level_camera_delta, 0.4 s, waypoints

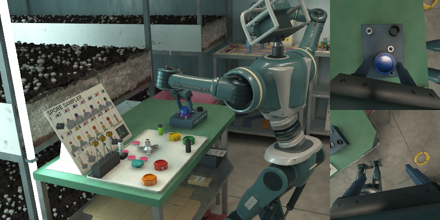R 454 446 2135, 0 100 0, 72 0 70, 110. L 67 702 1978, 22 95 23, 70 1 -71, 66. Base. Camera 1653, -2 34 94, 100 6 0

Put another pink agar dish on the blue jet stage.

R500500500 L498480498500500500500 B500500500
